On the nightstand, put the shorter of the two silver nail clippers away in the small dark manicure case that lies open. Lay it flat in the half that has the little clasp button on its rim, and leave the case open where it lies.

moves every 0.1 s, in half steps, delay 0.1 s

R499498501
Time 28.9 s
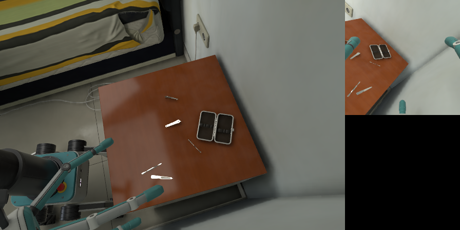C566 R474593257574548547556496417175t500404700i583548700m417548700e331565208

B501504504
B504516513
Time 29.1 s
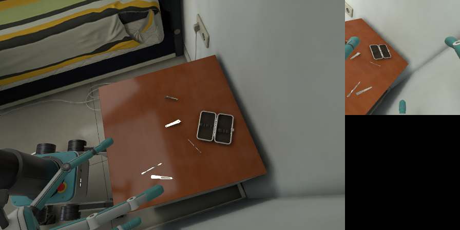C566 R474593258574548547556496417175t500404700i583548700m417548700e331565208

B508531525
B512545536
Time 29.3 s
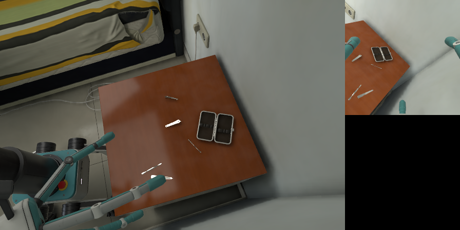C566 R475593263572548550558496419175t500404700i583548700m417548700e333565210

B514554543
B514556545
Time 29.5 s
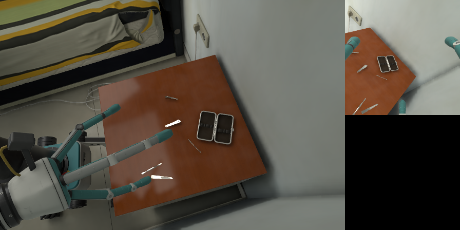C566 R478593283569548554563496422175t500404700i583548700m417548700e338565221

B513551543
B511541536
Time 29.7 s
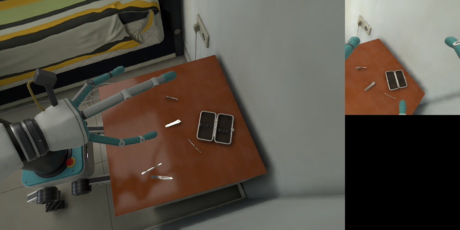C566 R479593309566549558568495427175t500404700i583548700m417548700e343565235

B508528526
B503513513
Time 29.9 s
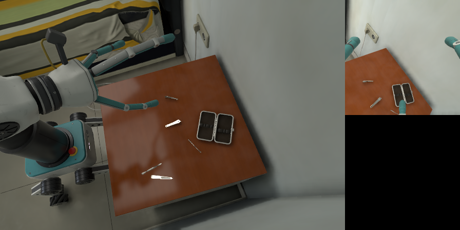C566 R478593326563549561572495430175t500404700i583548700m417548700e347565245

hold
hold
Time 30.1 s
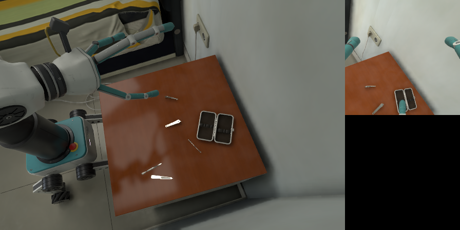C566 R478593329562549562572495431175t500404700i583548700m417548700e349565247

hold
hold
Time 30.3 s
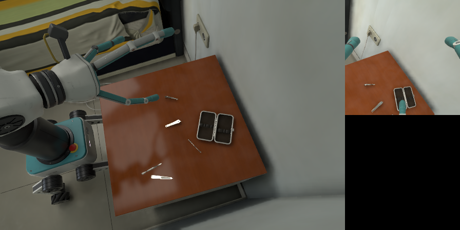C566 R478593326562548562572496431175t500404700i583548700m417548700e349565246

hold
hold
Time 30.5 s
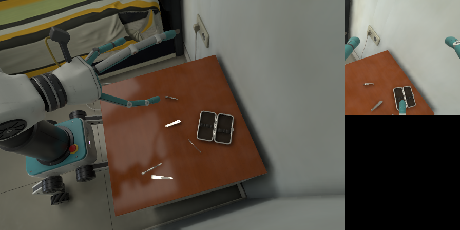C566 R479594325562548562573496431175t500404700i583548700m417548700e349565246

hold
hold
